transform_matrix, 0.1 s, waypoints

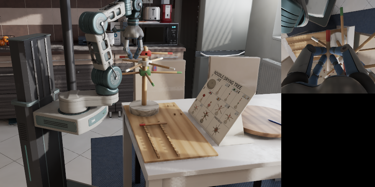R 247 281 1120, 1 0 -100, 37 93 0, 17, tips 0 -18 157, 18 0 157, 0 18 157, -18 0 156. Base. Camera 816 -1086 1439, -34 88 -34, 93 36 1
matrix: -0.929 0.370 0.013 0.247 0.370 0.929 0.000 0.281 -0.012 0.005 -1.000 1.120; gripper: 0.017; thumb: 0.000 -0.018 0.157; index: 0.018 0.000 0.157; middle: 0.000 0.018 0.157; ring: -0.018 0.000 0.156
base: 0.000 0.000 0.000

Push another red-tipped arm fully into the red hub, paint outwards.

matrix: -0.958 0.288 0.005 0.192 0.288 0.958 -0.002 0.305 -0.005 0.000 -1.000 1.123; gripper: 0.003; thumb: 0.000 -0.009 0.152; index: 0.004 0.000 0.149; middle: 0.000 0.004 0.149; ring: -0.005 0.000 0.150
base: 0.000 0.000 0.001
